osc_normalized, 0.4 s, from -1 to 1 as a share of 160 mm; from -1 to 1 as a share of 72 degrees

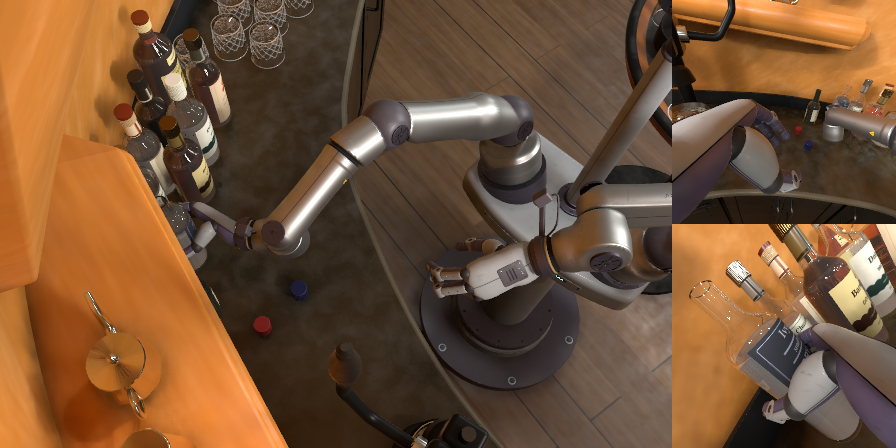R 745 -503 1026, 94 -30 -18, -31 -95 0, 73, tips 17 9 137, 27 97 139, 6 99 138, -16 101 134. L 442 -55 1180, 0 -68 -74, -100 5 -5, 49, tips 17 -19 137, 26 -85 138, 6 -85 137, -11 -30 87. Camera 858 116 2199, -29 -31 -90, -71 71 -2

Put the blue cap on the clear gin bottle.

[-0.003, -0.004, 0.000, 0.000, 0.000, 0.000, -0.59, -0.003, -0.017, -0.005, 0.000, 0.000, 0.000, 0.000, 0.000, 0.000, 0.000, 0.000, 0.000, 0.344, -0.367, -0.306, 0.080, -0.010, -0.074, -0.06, 0.000, 0.035, 0.000, 0.002, -0.015, 0.003, 0.000, -0.017, 0.005, 0.000, -0.003, 0.010]
